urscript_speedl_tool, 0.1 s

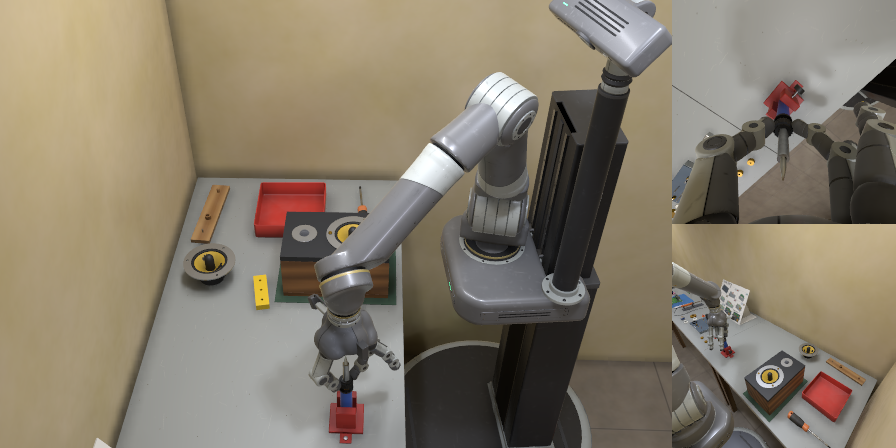R -6 1193 912, 0 100 1, 82 0 57, 22, tips 0 -25 175, 30 99 175, 0 20 178, -30 99 175. Base. Camera 1331, -1 66 75, 100 2 0

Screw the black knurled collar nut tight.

speedl(in_tool([0.000, 0.000, 0.000, 0.00, 0.00, 0.00]), a=5)
rq_move(212)
set_thumb([0.000, -0.021, 0.004])
set_index([0.000, 0.000, 0.000])
set_middle([0.000, 0.011, 0.004])
set_ring([0.000, 0.000, 0.000])
set_base([0.000, 0.000, 0.00])
